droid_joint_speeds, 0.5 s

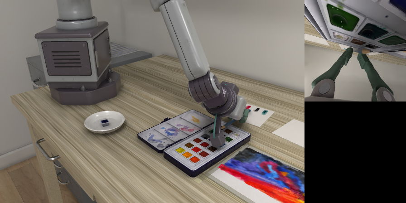R joints 45 84 65 62 62 36, 454 -212 778, 47 64 -61, -80 60 1, 15. Camera 295 -799 1098, -8 90 -43, 100 8 -3

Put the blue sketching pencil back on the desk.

[0.00, 0.03, -0.04, -0.01, 0.00, 0.01, 0.85]
